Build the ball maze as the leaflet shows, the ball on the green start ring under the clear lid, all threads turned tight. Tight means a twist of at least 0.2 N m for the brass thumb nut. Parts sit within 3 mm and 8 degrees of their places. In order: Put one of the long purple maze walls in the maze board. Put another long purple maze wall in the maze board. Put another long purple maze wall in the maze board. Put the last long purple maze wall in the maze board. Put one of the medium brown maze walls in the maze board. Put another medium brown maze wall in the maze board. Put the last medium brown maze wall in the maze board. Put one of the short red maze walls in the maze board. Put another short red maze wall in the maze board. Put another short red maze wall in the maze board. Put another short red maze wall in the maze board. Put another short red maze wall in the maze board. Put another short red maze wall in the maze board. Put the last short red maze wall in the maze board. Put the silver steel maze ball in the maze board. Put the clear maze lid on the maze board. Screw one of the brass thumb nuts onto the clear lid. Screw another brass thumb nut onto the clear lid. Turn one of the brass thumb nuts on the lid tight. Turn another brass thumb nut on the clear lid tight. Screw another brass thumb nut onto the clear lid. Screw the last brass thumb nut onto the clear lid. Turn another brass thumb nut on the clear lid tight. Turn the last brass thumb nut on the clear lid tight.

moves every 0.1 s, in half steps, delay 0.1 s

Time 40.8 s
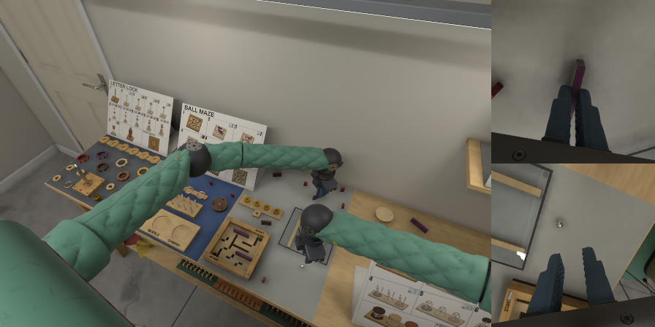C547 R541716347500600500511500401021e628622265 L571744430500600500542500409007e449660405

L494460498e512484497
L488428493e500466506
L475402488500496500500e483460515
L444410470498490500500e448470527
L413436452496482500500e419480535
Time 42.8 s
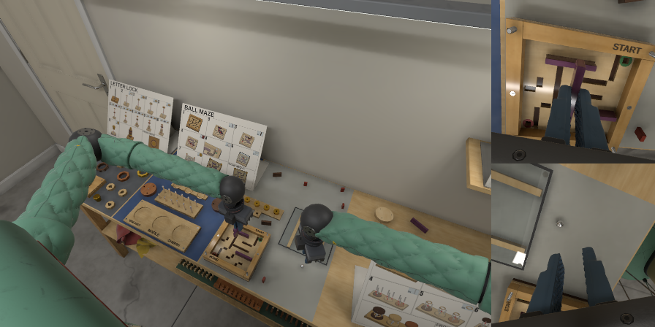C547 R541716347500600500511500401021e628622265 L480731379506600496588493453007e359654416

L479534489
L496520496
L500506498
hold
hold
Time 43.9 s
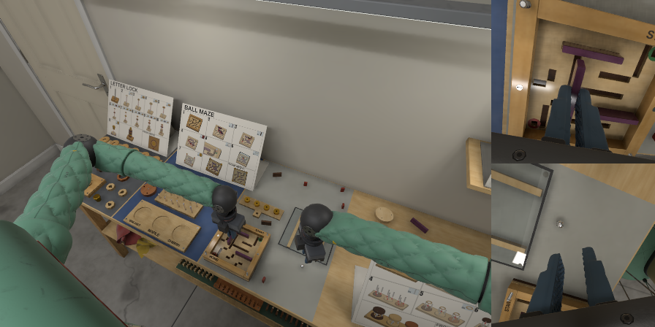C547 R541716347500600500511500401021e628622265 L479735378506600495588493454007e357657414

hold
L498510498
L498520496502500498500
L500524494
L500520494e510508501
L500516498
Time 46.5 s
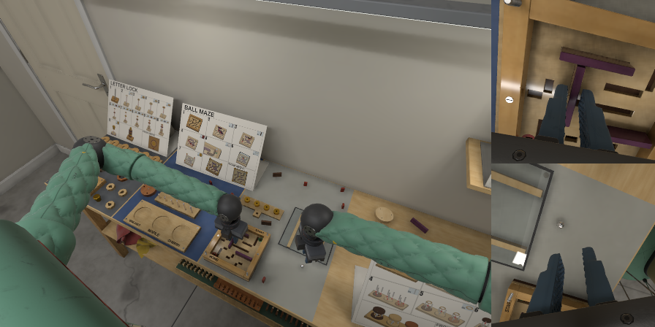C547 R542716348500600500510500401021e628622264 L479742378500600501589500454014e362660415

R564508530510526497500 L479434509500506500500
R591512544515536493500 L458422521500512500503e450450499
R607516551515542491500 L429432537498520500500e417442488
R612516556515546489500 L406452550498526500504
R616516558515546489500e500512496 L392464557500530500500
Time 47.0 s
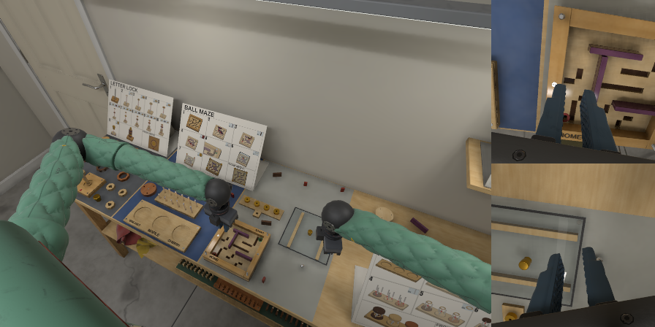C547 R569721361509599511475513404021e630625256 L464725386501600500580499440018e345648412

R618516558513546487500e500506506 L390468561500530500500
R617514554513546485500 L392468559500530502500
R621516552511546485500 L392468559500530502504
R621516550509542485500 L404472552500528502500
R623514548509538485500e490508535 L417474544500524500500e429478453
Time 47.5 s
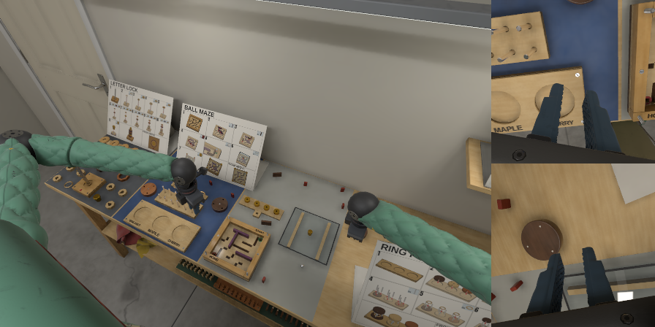C547 R596725373524596513445524420021e630627257 L439719400500600500564499423022e315639398

R623514544507534484500 L442480532502518500500e454482469
R624510541505530486500 L463486519502510500500
R624510537505526490500 L483494507
R624510535505522490500
R626510533503520490500 L502496496500500502500
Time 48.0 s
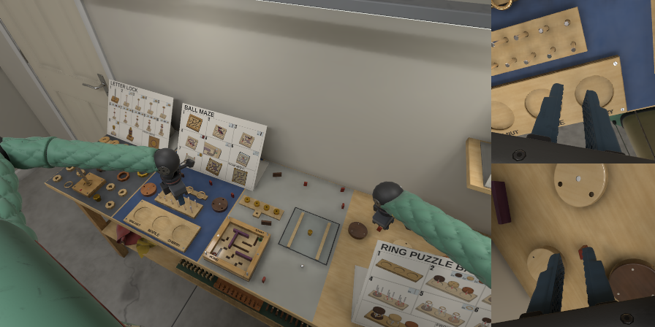C547 R629728384536593509429534438021e629629263 L430716405501600500557500418022e306637392

R620510530501518490500
R612510528501518492500
R595510524503516492500e482516555 L498498498
R565512514502510494500e485514547
R534514508502504496500e488518535
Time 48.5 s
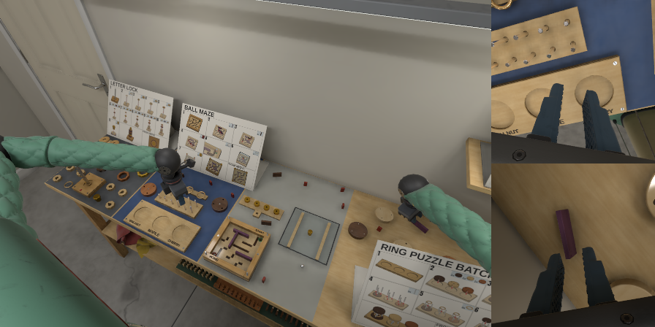C547 R656733391543590503423539449021e626632272 L430716405500600500557500418022e307636392

hold
R502498500
R498496498500500500500
hold
R500500498
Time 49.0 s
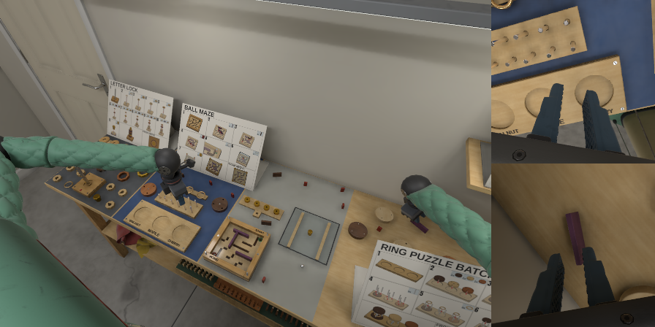C547 R656734391543590503423539450021e626633272 L430716405500600500557500418022e307636392

R504508500500502500500
R510518499
R515528493500502500500
R519534489
R515532491
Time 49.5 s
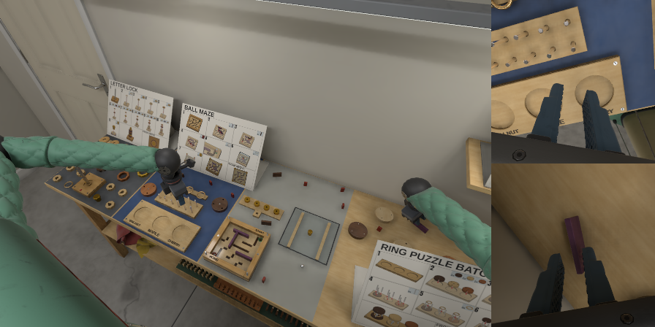C547 R660741391543590502422539451021e626637273 L430716405500600500557500418022e307636392

R508526495
R504514498
R502508498500500500479
hold
hold
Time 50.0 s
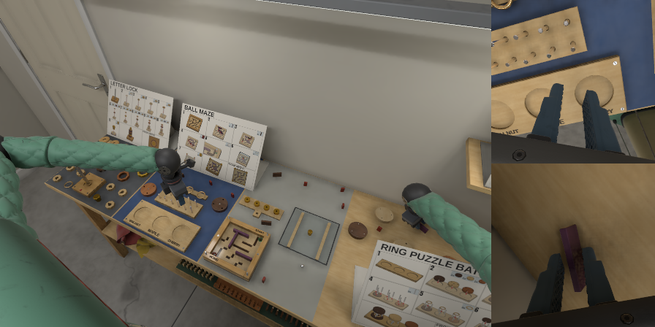C547 R661744391543590502422539450020e625639274 L430716405500600500557500418022e307636392

hold
hold
hold
R498494498 L498498500500502500500
R496480498 L495500514500508500500
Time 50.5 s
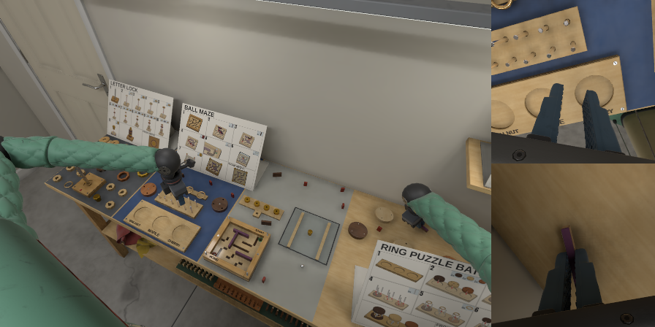C547 R661744391543590502422539451007e625639274 L430716405500600500556500417022e307636392

R486462499 L490502533500518500500
R456444499500498502500 L482508563500532500500
R422438499498496504500 L474512590500546498500
R392452493496492506500e500478506 L471516606500554498500
R373472487493490508500e497482512 L468516612502558500500e517500513
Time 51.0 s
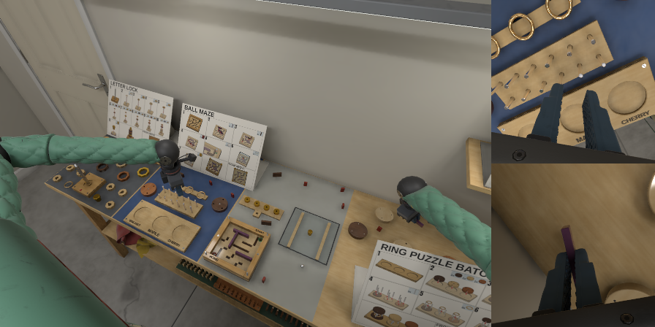C547 R643732390541591503423536447007e627632271 L425720426501600499523499403022e305637391

R367486483493488510500e495492516 L468516612502558500500e527494520
R363486485493488510500 L470512618502560500500e529490522
R363496479491488509500 L470520614500560500500e532510524
R365492481491488509500 L470516610502558500500e536508527
R363492481493488510500 L473518600502552500500
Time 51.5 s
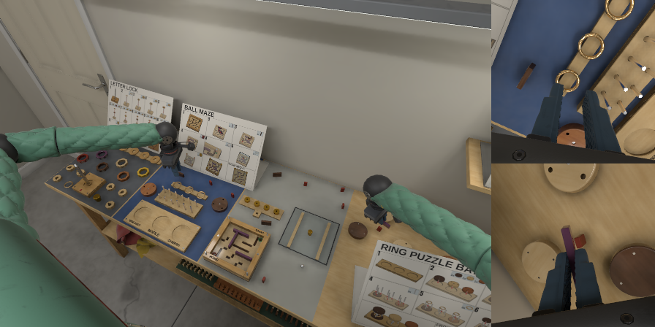C547 R612730386534594501427528438007e626629272 L418724453500600499476499403022e309636394

R361492480493488510500 L476518587502546500500
R363492481491488509500 L484518555502530500500
R363492479491488509500 L492516528502516500500
R361492478491488509500e476504560 L499510508
R363494479491488507500e471504566 L502502500502502500500
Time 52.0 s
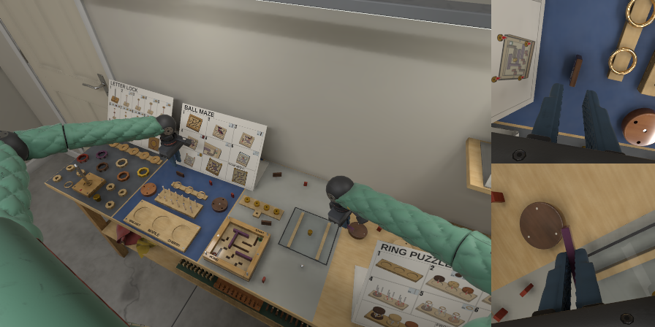C547 R577728382527596499432518429007e623629281 L414729467500600499453499412022e313638397

R365494481491488507500e467506572
R365496481491488507500
R367496481491488507500
R365496481491488507500
R369496481489490507500e453516579
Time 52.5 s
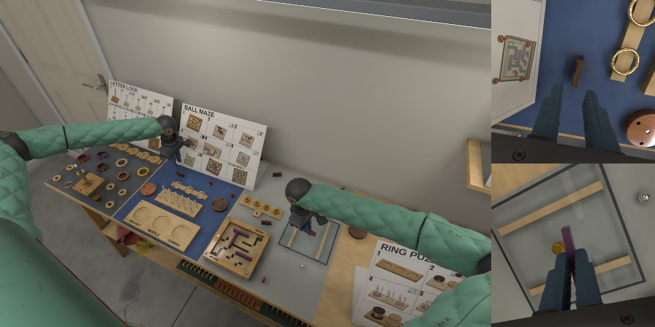C547 R542727378522597494440509421007e615631297 L414729467500600500453500412022e313638397

R365496481489488507500e444514586
R363496479489488507500 Le515502511
R365498479492488505500
R369494481492488505500
R369504479492488505500
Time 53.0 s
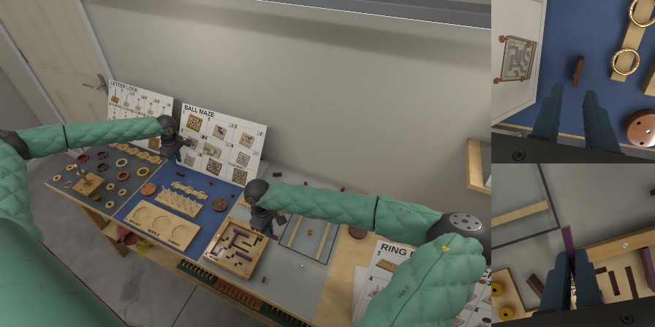C547 R507727373518597487448499414007e600634318 L414729467500600500453500412022e313637397

R383514482492490505500
R411526484494492504500
R449532488496496504500
R480528495
R498518496
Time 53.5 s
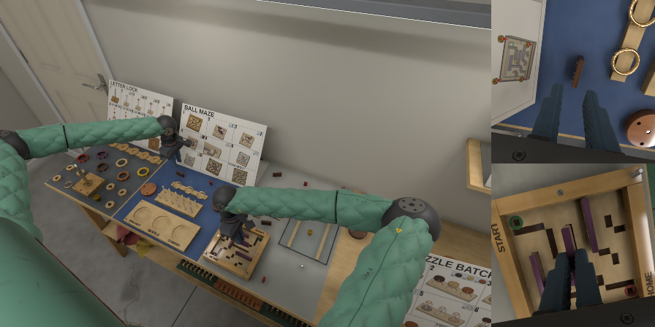C547 R487734371516597483454493412007e588642330 L414729467500600500453500412022e314637397

hold
hold
L498496498
hold
hold
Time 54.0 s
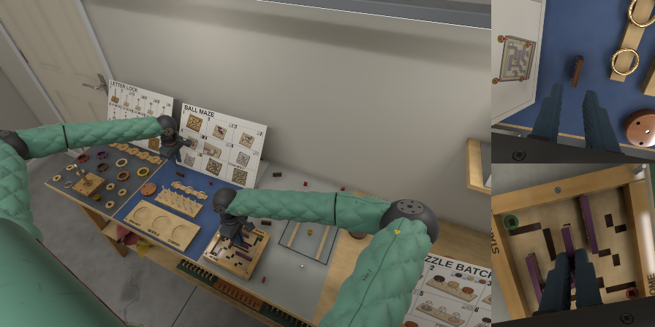C547 R487735371516597483454493412007e588643330 L414729467500600500453500412022e313637397

hold
R504496496 L504494496
R504496496
hold
hold
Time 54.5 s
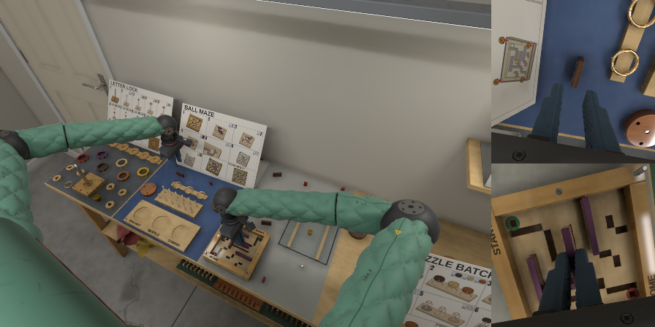C547 R487734370516597483454493412007e588643329 L414729467500600500453500412022e314637397

R500498498
R500504498
R498516498498500502500
R498522498 L498508496500502500500
R500522496 L493530491500504500500
R500516494 L493548489
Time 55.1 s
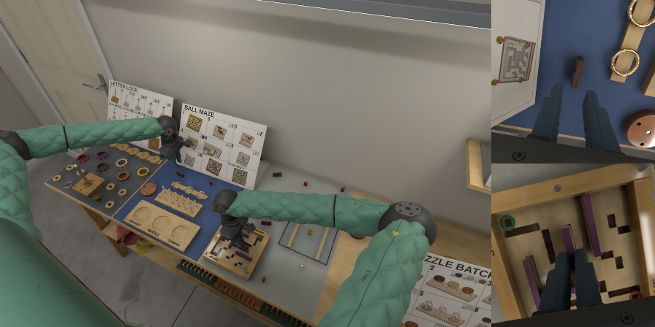C547 R487739371515597482454491412007e587646330 L414732467500600500452500412022e313638397

R500512496 L501556490
R500506498 L509550491
R498504500 L506536494
R498500502 L502522496
R498498502 L500510498
